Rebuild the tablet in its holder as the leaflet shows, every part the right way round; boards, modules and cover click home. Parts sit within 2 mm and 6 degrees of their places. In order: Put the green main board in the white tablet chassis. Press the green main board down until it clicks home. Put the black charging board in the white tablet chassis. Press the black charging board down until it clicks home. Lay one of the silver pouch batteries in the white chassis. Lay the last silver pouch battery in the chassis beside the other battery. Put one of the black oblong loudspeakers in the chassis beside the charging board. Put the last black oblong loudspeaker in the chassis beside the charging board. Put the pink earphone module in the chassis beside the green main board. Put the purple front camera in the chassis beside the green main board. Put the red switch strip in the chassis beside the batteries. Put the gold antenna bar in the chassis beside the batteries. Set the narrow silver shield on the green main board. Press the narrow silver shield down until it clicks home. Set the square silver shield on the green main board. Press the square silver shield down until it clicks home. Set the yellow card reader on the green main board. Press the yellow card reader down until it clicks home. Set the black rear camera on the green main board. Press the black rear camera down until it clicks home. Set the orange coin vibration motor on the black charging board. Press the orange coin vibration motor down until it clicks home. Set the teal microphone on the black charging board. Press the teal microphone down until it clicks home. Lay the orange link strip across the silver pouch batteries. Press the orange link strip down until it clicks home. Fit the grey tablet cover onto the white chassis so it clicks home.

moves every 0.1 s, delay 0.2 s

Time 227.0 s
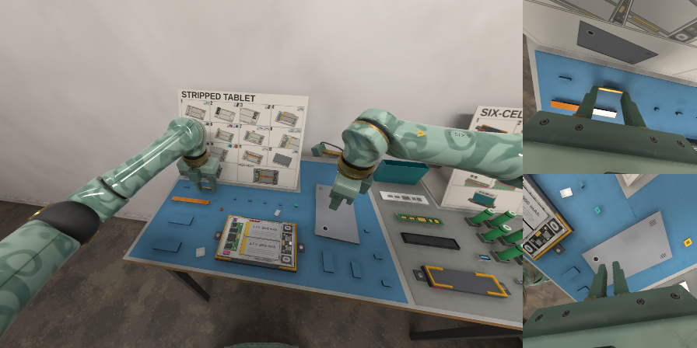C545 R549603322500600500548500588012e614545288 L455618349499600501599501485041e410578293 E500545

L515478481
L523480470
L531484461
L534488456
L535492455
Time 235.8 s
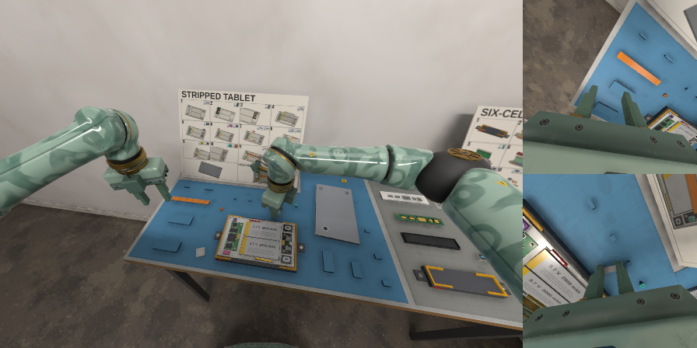C545 R512621327500600499547501588021e581558305 L430602325500600500598500521044e379562275 E500545

R500500499500500500500
hold
hold
hold
hold
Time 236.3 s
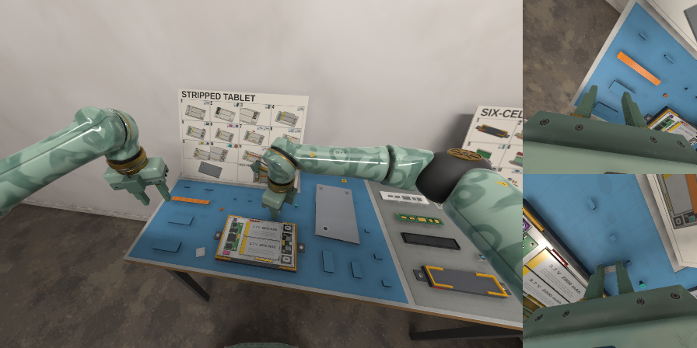C545 R512621327500600499547501588021e581558305 L430602325500600500598500521044e379562275 E500545

R500494500
R500487499500501500500
R496479497500507500500
R491475494500514500500
R484476492500521500500
R479481489500526500500
R476486487500529500500
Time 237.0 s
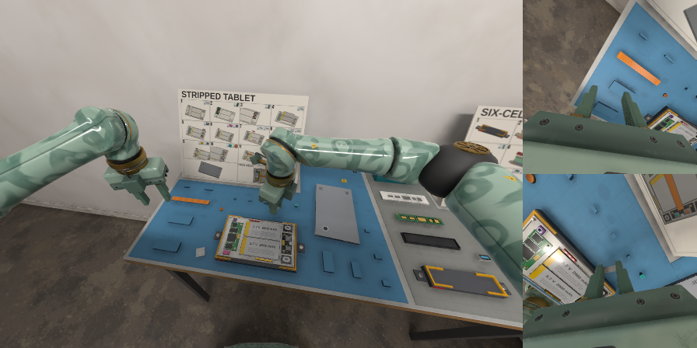C545 R510614326499600499556501583021e580554306 L430602325500600500598500521044e379562275 E500545

R475490486500529500500
R474495486500529500500
R473498485500529500500e474512500
R473502485501529500500e474515499 Le501503500
R473506485501528500500
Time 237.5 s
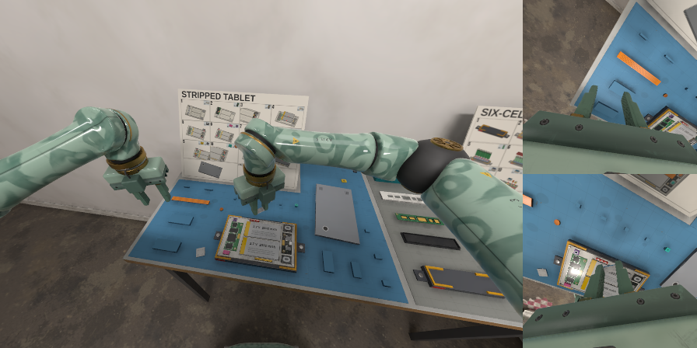C545 R496607318500600499592501539021e567556307 L430602325500600500598500521044e379562275 E500545

R475511486500526500500
R478514488500522500500e479509497
R485515491501516500500e486504498
R491512495501510501500e493503499
R496508497500506501500e497502500
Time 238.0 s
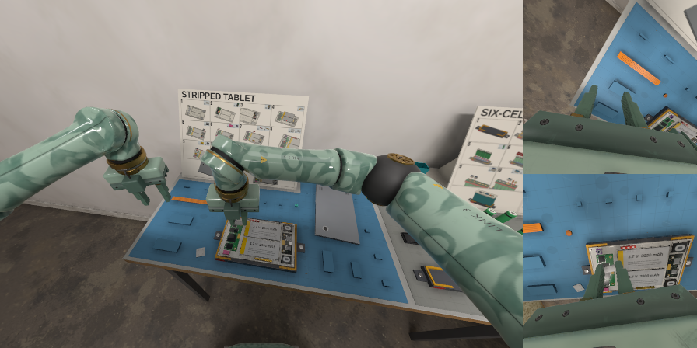C545 R484611312500600500600500497021e557562306 L430602325500600500598500521044e380563275 E500545

R499504499500503500500e499499500
R500501499500501500500e500498500
hold
hold
hold
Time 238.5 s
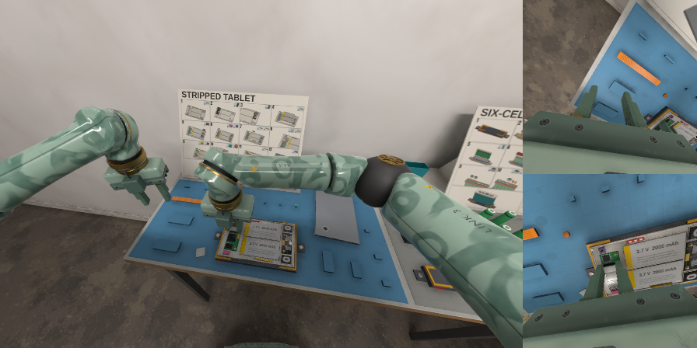C545 R482615310500600500599500486021e555562306 L430602325500600500598500521044e380563275 E500545

R500499500
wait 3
R500501500
R500502500499500500500
R500502500
R500501500
R500501499
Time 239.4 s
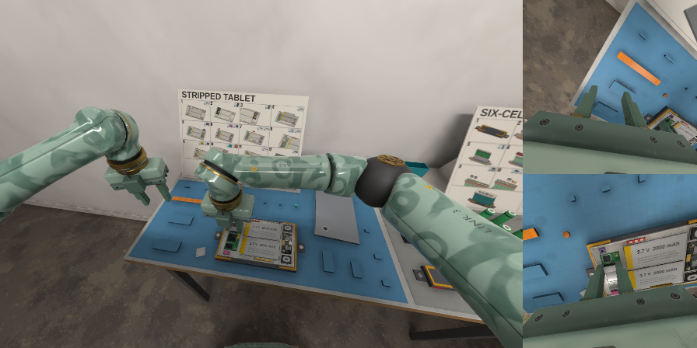C545 R482616311500600499599500486021e554562306 L430602325500600500598500521044e380563275 E500545

R500501499
R500501499
hold
hold
hold
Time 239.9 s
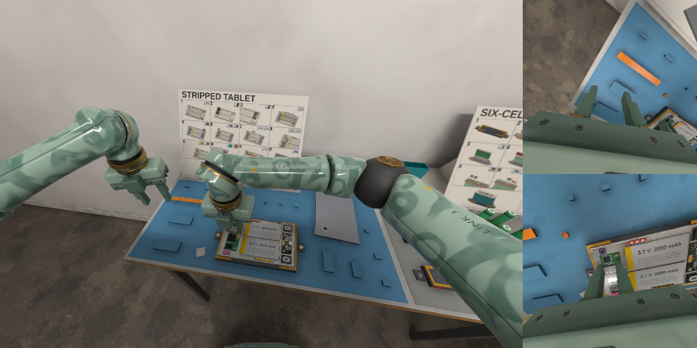C545 R482617311500600499599500486021e554563306 L430602325500600500598500521044e380563275 E500545

R500500500500500500510
R500500500500500500503
R500498499
R500495499
R497495500
R490497500
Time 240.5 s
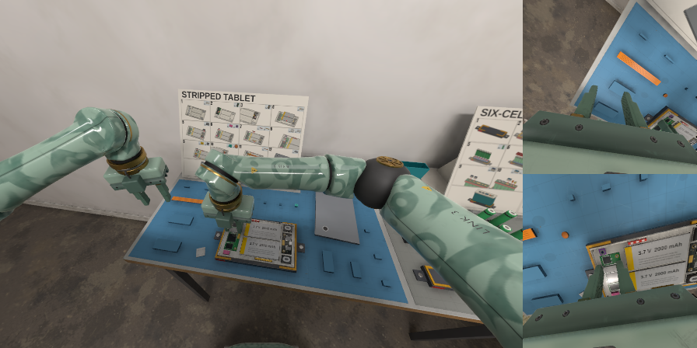C545 R481616311500600499599500486024e554562306 L430602325500600500598500521044e380563275 E500545

R488499500
R492500500
R496501500
R499502499
R500504499
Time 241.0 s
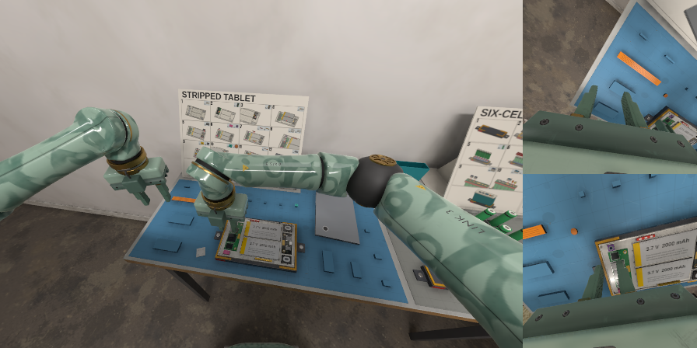C545 R478615311500600499599500486024e550562306 L430602325500600500598500521044e380563275 E500545

R501507500
R501508500
R501509500
R500504500
R500498500
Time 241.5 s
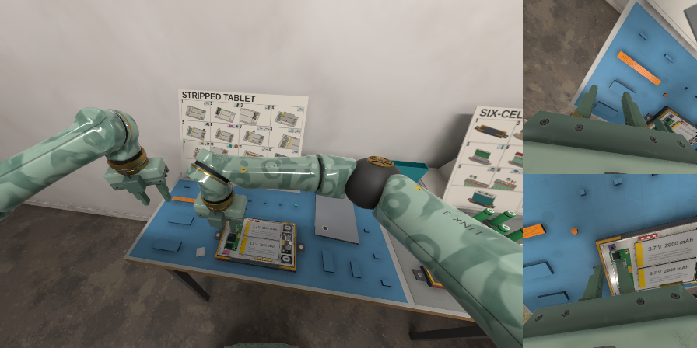C545 R477617311500600499599500486024e550562306 L430602325500600500598500521044e380563275 E500545

R500495500
R501495500
hold
hold
hold
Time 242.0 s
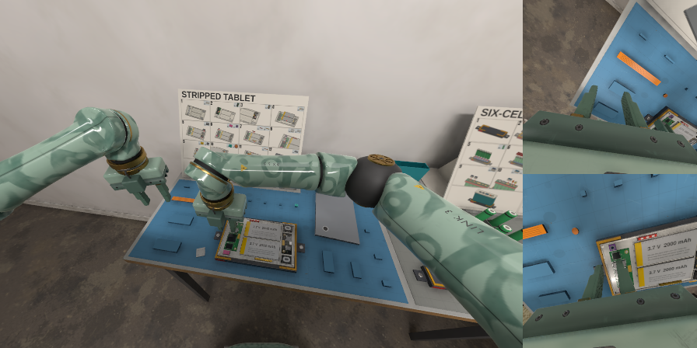C545 R477615311500600499599500486024e550561306 L430602325500600500598500521044e380563275 E500545

R500494500 L500499499500500500485
R503488501 L501499499
R513484506 L505498496
R525483512 L510498491
R538485518500499500500 L518495484
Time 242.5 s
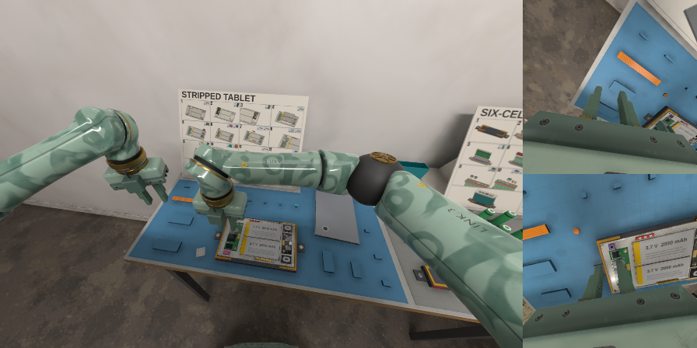C545 R479612311500600499599500486024e553559307 L430602325500600500598500521029e380563275 E500545

R547488523 L525493478
R554491527500498500500 L531493474
R557493528 L533495471
R559495528500499499500e547495492 L534499469
R558497528500499499500 L534505469
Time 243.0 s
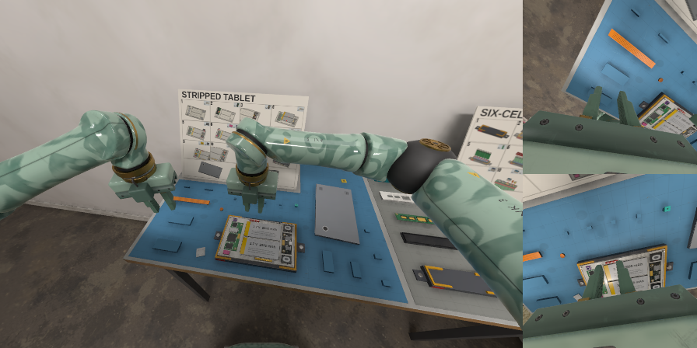C545 R501606323499600500599501488024e576553307 L442600314500600500598500521029e382560279 E500545

R558500529 L531515472
R558501529500499499500 L527524476
R559503529 L520529482500500500500
R558504529500499500500 L514530487e511526499
R558507529501499500500 L508524492e507523496
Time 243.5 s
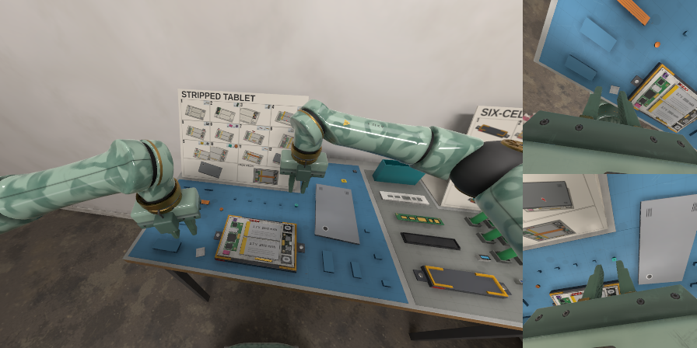C545 R532605339500600500600500490024e596551300 L458607300500600500598500521029e389566284 E500545

R557509528501499499500 L504516496e504515495
R554511526500499499500 L501509499
R549513524500499499500 L500504499
R540515519 L500502499
R531515515501499500500
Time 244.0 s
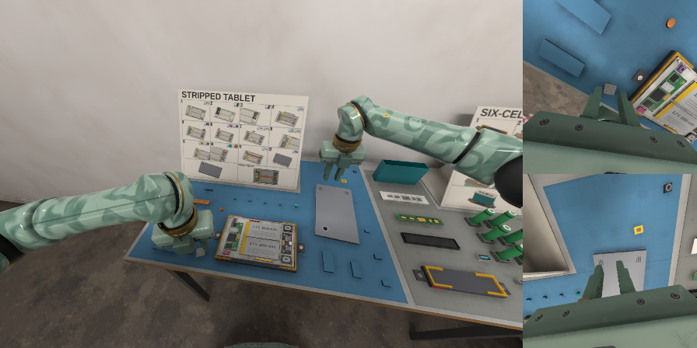C545 R559609353500600499600500492024e604550296 L461617298500600500598500521029e391573283 E500545

R520513510501499500500
R511510506501498499500
R505506503
R502503501
hold
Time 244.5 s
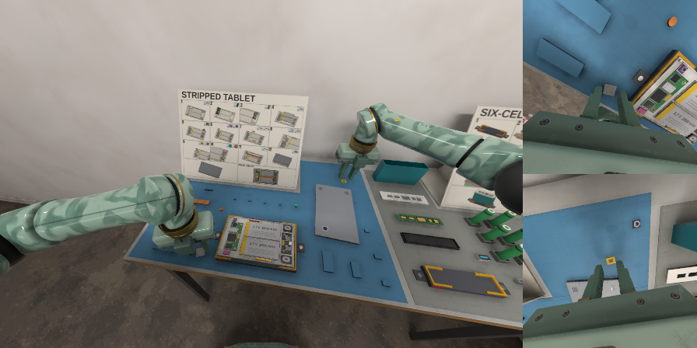C545 R575617361500600500600500494024e605553295 L461617298500600500598500521029e391574283 E500545

hold
hold
R500499500
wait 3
L500502499
L500505499500501501500
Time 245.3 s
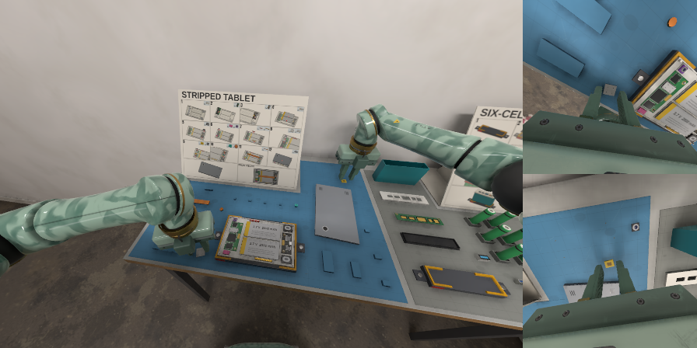C545 R575618361500600500600500494024e605554295 L461617298500600500598500521029e391574283 E500545

L500507499
L500507500
L500505500
L500503500
hold
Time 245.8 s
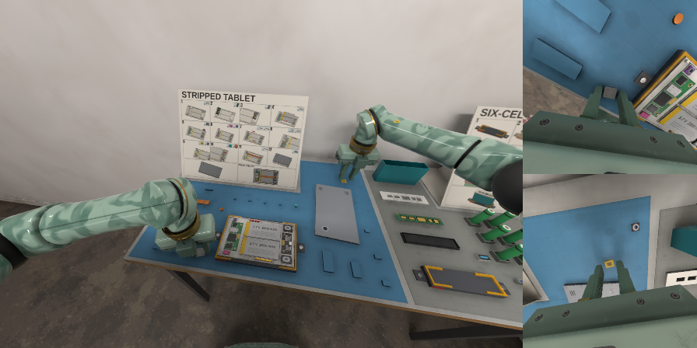C545 R575618361500600500600500494024e605554295 L461621298499600500598501520029e392576282 E500545

L500501499
hold
hold
hold
L500499500500500500493
hold
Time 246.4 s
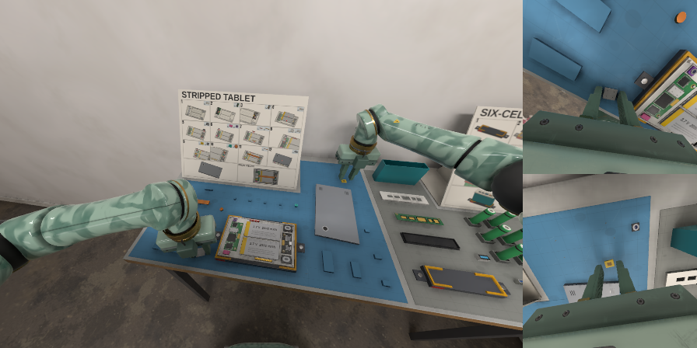C545 R575618361500600500600500494024e605554295 L461621298499600500598501520029e392576281 E500545

hold
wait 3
L500500499500500500495
hold
hold
L500500499500500500504
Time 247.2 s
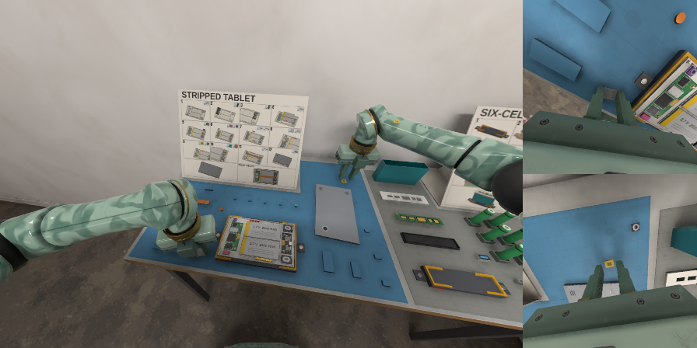C545 R575618361500600500600500494024e605554295 L461621298499600500598501520021e392576282 E500545

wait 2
L500494499
L501487500
L507478503500505500500
L515473506500510500500
L526477510500512500500
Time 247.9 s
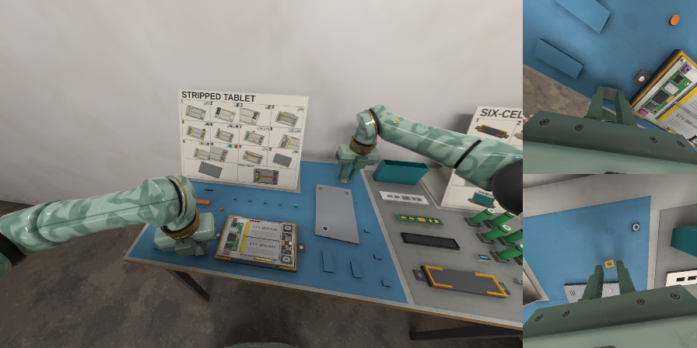C545 R575618361500600500600500494024e605554295 L462618298499600500598501519021e392574283 E500545

L534486513500512499500
L535498513499512499500e534507519
L530508512500512499500e531516511
L521512508501511499500e521517504
L511511504501509499500e512514499
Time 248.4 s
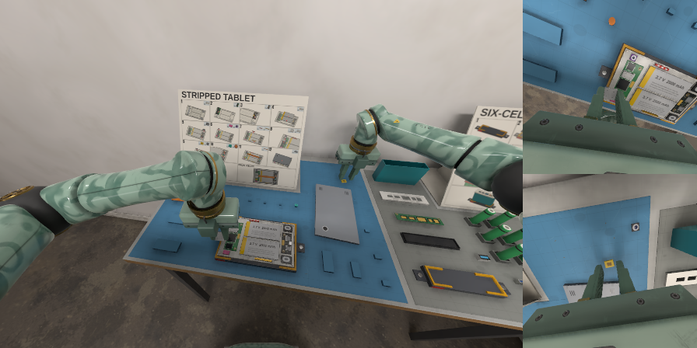C545 R575617361500600500600500494024e605553295 L478611304499600499600500495021e408571295 E500545

L504508501500506500500e505510497
L502505500500503500500
hold
hold
hold
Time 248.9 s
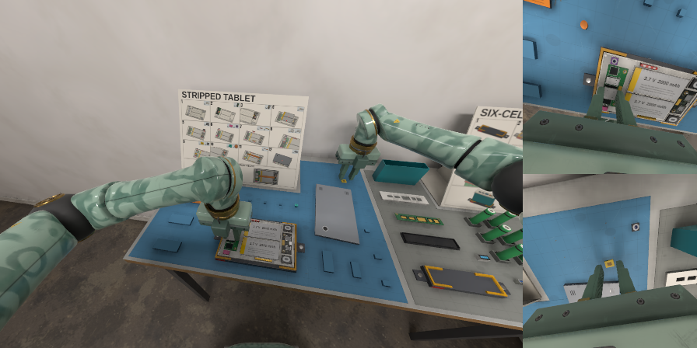C545 R575618361500600500600500494024e605554295 L481615306500600500599500485021e411576295 E500545

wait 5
L499501499
L499503499501501500500
hold
L500502500
hold
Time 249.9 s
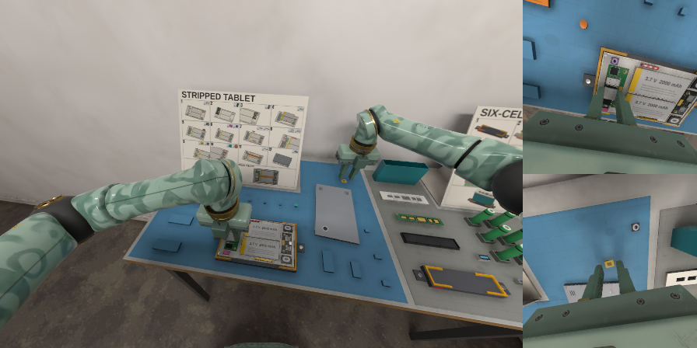C545 R575618361500600500600500494024e605554295 L481616306500600501599500485021e411577294 E500545

L500501499
L500501499
hold
hold
L500500500500500500510
L500500500500500500503
